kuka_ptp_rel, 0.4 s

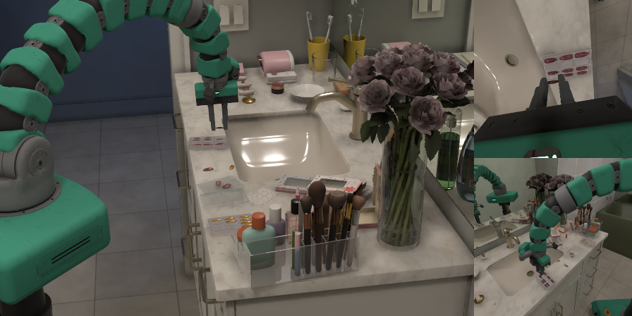R joints -11 21 8 14 -8 19 -40, 711 14 52, 6 0 -100, -65 76 -4, 21. Torso joints 384. Camera -801 -1218 934, 71 55 -45, 60 -80 -3

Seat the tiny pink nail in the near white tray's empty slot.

PTP_REL {A1 3.42, A2 1.31, A3 -3.15, A4 -1.89, A5 3.79, A6 2.22, A7 0.87}
GRIP(17.9)
